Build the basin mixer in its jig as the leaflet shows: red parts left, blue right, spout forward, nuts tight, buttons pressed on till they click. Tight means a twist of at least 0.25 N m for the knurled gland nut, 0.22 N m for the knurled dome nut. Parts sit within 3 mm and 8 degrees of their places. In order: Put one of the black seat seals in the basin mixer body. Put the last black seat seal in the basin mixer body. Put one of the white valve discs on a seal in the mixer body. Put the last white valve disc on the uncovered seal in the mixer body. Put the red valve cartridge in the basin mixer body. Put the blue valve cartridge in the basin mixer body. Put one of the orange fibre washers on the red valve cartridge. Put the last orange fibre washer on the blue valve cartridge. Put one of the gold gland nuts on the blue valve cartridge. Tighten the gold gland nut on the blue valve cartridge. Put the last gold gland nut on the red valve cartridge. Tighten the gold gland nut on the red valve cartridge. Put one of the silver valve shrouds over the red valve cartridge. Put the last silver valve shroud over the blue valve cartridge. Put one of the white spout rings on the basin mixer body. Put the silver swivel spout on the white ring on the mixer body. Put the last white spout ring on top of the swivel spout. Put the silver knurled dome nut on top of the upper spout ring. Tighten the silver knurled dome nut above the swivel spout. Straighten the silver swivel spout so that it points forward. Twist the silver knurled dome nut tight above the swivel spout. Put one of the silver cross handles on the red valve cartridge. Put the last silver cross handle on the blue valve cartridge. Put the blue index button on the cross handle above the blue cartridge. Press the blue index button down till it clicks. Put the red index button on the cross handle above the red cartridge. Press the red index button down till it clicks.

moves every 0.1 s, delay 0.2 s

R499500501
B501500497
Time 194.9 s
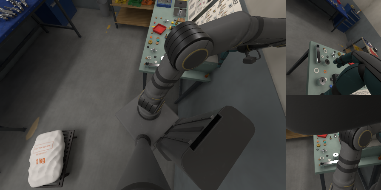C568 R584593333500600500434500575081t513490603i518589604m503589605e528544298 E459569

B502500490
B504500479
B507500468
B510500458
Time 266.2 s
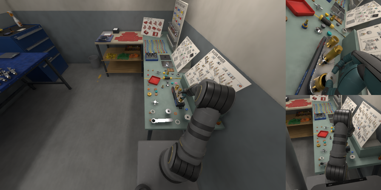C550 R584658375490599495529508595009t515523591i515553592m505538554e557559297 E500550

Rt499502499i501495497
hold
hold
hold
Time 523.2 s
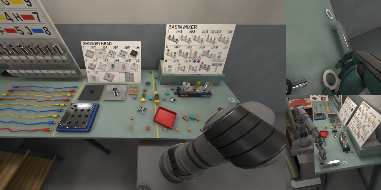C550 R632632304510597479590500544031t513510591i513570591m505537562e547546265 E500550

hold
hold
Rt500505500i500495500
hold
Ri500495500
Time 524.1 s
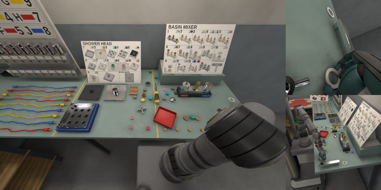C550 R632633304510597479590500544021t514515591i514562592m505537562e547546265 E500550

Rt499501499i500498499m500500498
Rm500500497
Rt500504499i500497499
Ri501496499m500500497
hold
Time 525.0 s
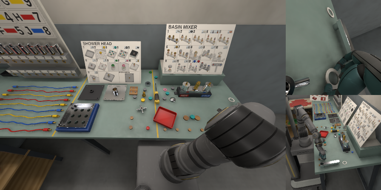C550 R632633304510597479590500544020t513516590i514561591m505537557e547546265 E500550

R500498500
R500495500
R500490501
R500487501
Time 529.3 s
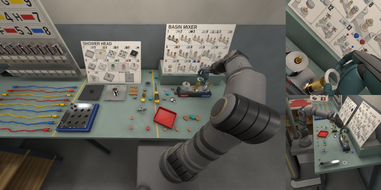C550 R591601366495600494502506600020t514516591i514560591m505538554e556549275 E500550

R501504500500500498500
R501508500500499496500
R500511500499499496500
R500513499499500497500
R500513500
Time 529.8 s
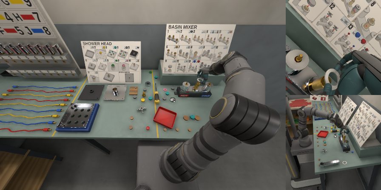C550 R592603365498600494501506600020t514516591i514560591m505538554e555549275 E500550

R500513500
R500511500
R500509500
hold
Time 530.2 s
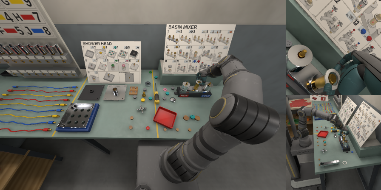C550 R592607365500600494502506600020t514516591i514560591m505538554e555549275 E500550

hold
hold
hold
Rt500502499i500498500
Rt500499500i500499500
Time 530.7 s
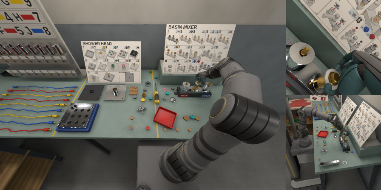C550 R592608365500600494502506600020t514516591i514560591m505538554e555549275 E500550

Ri500501500
Rt500498500i500502500
Rt500498500i500502500
Rt500497500i500503500
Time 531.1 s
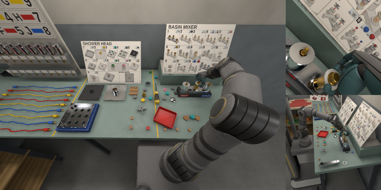C550 R592608365500600494502506600022t514515591i514562592m505538554e555549275 E500550

Rt498497500i499504500m500499503
Rt499498500m500499506
Rm500499506
Ri500501500m500500505
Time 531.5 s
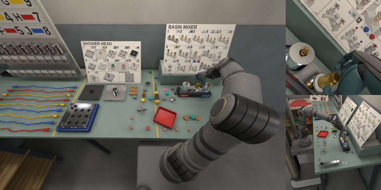C550 R592608365500600494502506600027t513512591i513566592m505537557e555549275 E500550

R501498501m500500503
R501493501
R500486500m500500501
R500480500
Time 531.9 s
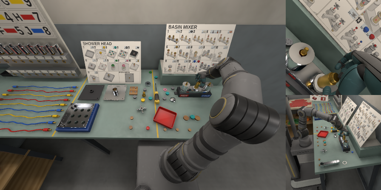C550 R592608365500600494502506600027t513512591i513567592m505536562e555549275 E500550

R500475500
R500474501
R500478501
hold
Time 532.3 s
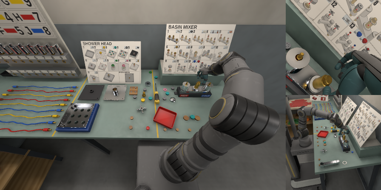C550 R592600365500600494502506600027t513512591i513567592m505536562e555549275 E500550

R500494500
hold
hold
hold
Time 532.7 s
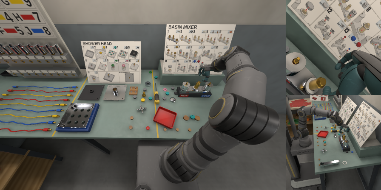C550 R592597365500600494502506600027t513512591i513567592m505536562e554549275 E500550

B499499500
B494494500
R501500500 B485484500
B475473500
B466464500
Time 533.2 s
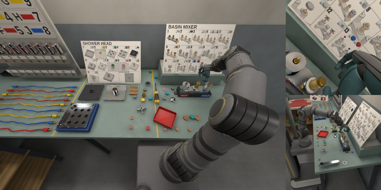C550 R592597365500600493502507600027t513512591i513567592m505536562e556549273 E500550

B461459500
B460457500
B462460500
B468466500
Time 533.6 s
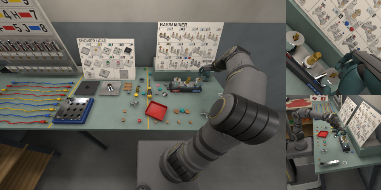C550 R592597365500600494502506600027t513512591i513567592m505536562e557549273 E500550

B477475500
B487486500
B496492500
B500487500
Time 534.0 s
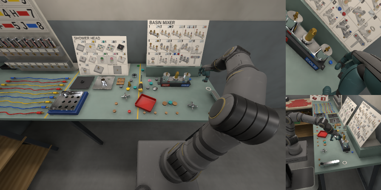C550 R592597365500600494502506600027t513512591i513567592m505536562e554549275 E500550

B501474500
B501460500
B501449500
B501441500
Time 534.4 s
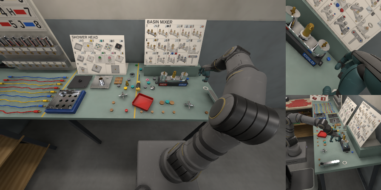C550 R592597365500600494502506600027t513512591i513567592m505536562e558549275 E500550

B501437500
B502435500
B502437500
B501442500
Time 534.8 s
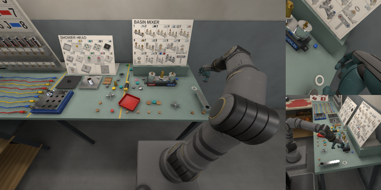C550 R592597365500600494502506600027t513512591i513567592m505536562e558549275 E500550

B500450500
B500460500
B501473500
B501487500
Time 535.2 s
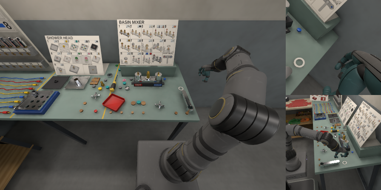C550 R592597365500600494502506600027t513512591i513567592m505536562e556549275 E500550

hold
hold
hold
hold
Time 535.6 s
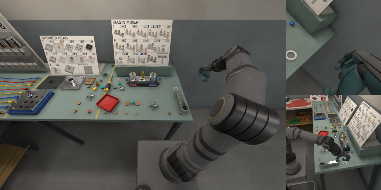C550 R592597365500600494502506600027t513512591i513567592m505536562e554549275 E500550

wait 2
Re500496500
Re500493500
Re500489500
R500501500e501487500
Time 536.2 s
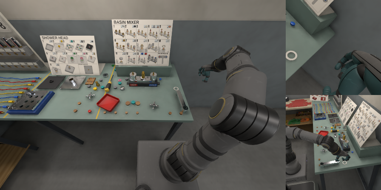C550 R592597365500600494502506600027t513512591i513567592m505536562e554548275 E500550

Re501485500
Re501483501
Re501481501
Re502479502
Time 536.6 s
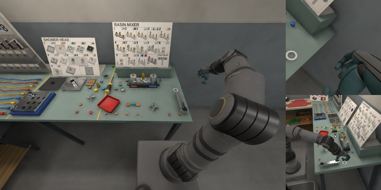C550 R592602365500600493502507600027t513512591i513567592m505536562e555548275 E500550

R500501501e503477502
Re504476503
Re504475503
Re505475503
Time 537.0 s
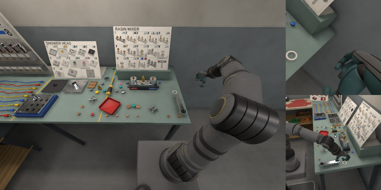C550 R592609365500600493502507600027t513512591i513567592m505536562e556548276 E500550

Re505475503
Re506475504
Re506475504
Re507476505
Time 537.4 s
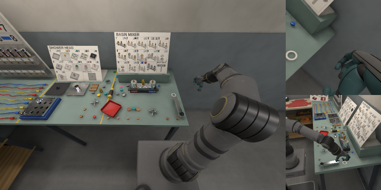C550 R592618365500600493502507600027t513512591i513567592m505536562e557549277 E500550

R500500500e507477505
Re507477505
Re508477506
Re509477506
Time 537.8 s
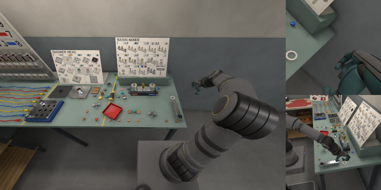C550 R592627365500600493502507600027t513512591i513567592m505536562e560550278 E500550

Re510478506
R500499500e510479506
Re509481506
Re508484505
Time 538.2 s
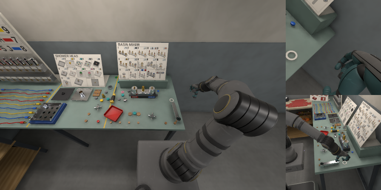C550 R592636365500600493502507600027t513512591i513567592m505536562e563552281 E500550

Re507487505
Re506490504
hold
R500499500e503494502
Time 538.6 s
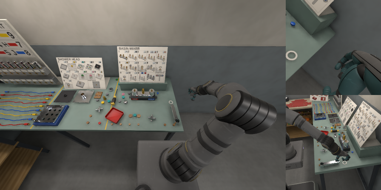C550 R592643365500600494502507600027t513512591i513567592m505536562e565554282 E500550

hold
hold
hold
hold
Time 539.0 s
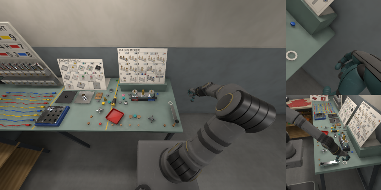C550 R592646365500600494502506600027t513512591i513567592m505536562e566555283 E500550

Ri500501501m500500501
Rt501497505i500505507m500501508
Rt502490511i502513512m499506525
Rt501483512i503518511m499529539
Rt499482507i505513506m500546533
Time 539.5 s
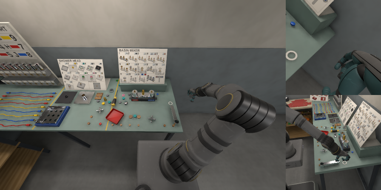C550 R592646365500600494502506600035t514508596i513574599m505537573e566555283 E500550

Rt499488502i505505501m501544517
Rt499495500i504503500m501528503
Rt499498499m501513499
hold
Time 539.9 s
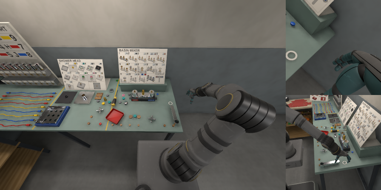C550 R592646365500600494502506600081t513491604i519589605m505587606e566555283 E500550

hold
Rt500499500
hold
hold
hold
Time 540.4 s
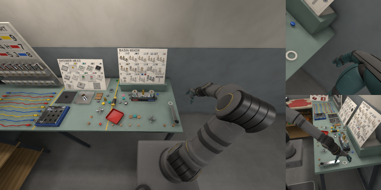C550 R592646365500600494502506600081t513489603i520588605m505590605e566555283 E500550

R498497499500497500500t500505501i500495500m500494500
R496495497500493500500t500511501i500489500m500489500
R492496494501486500500t500512501i500489500m500487500
R489499492501481500500t500513500m500488500
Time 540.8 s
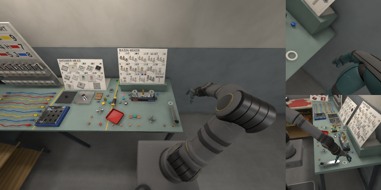C550 R591645365500600494499506600076t513494604i520582607m505584605e566555282 E500550

R487502491501478500500t500512500i500493499m500488500
R486504491501477501500t500503500i500499500m500498500
R485505490501476501500t500513499i500492500m500494499
R485506489501475501500t500504500i500496500m500496500
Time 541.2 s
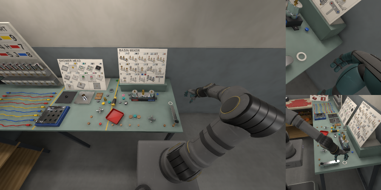C550 R587645362502600495476505597051t513508604i520572605m505571605e569555280 E500550

R485507489501475501500i500496500
R485508490501475500500t500506500i500497500m500497500
R485508490500476501500t501517497i500492499m500493499
R486508490500476501500t500499500i500499500m500500501
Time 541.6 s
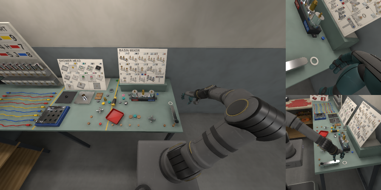C550 R582648358502600497447504584038t513516604i520566605m505566605e573557278 E500550

R486509489500476501500
R486509489501476501500t499490501
R486510489501476501500
R485510490500475501500m500500499
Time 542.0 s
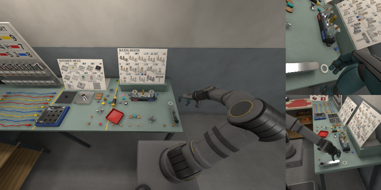C550 R578651355502600498428503569039t513514604i520566605m505566606e576559279 E500550

R485511490500475501500
R485511490500475501500
R486511489500476501500
R486512489500476501500
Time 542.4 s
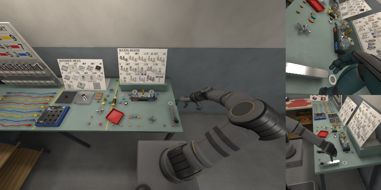C550 R573654351502600499411502546041t513512604i520566605m505566605e580562281 E500550

R486513490500476501500
R485514490500476501500
R486514491500477501500
R487514491500479501500
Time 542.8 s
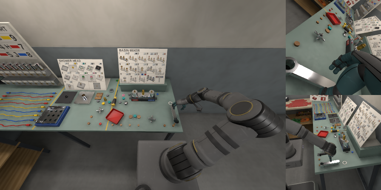C550 R568658348501600500402501520041t513512604i520566605m505566605e582565284 E500550

R490514493500483501500
R493513495500488500500
R496509497500493500500
hold
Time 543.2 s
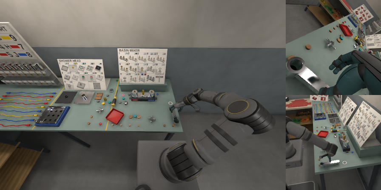C550 R564663345500600500400500498041t513512604i520566605m505566605e584569287 E500550

hold
hold
R502507500
R503514500500499500500
R503521500
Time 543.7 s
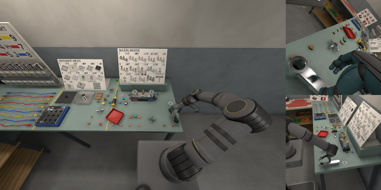C550 R564664344500600500400500495041t513512604i520566605m505566605e584569288 E500550

R502522500
R501520500
R500516500
R500510500
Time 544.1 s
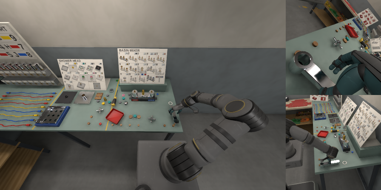C550 R564671344500600500400500494041t513512604i520566605m505566605e586574290 E500550

hold
hold
hold
Rt500503500i500497500m500498500
